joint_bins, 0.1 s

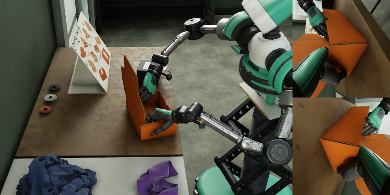R joints 64 63 -70 110 69 -29 -63, 572 -164 34, 76 -5 -65, -1 100 -8, 4, tips 15 40 122, 20 58 124, 4 58 125, -12 58 121, -27 58 109. L joints 38 36 -37 109 50 -51 -59, 567 71 37, 71 0 -71, -5 100 -4, 13, tips 16 -35 124, 20 -63 125, 4 -62 125, -12 -61 121, -27 -59 109. Torso joints 240. Base. Camera 919 1228 1011, -23 -80 -56, -96 27 1

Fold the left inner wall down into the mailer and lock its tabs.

128 128 128 128 128 128 128 0 128 128 128 128 128 128 128 128 128 128 128 128 128 128 128 125 129 127 129 123 133 126 0 128 128 128 128 128 128 128 128 128 128 128 128 128 128 128 128 128 128 128
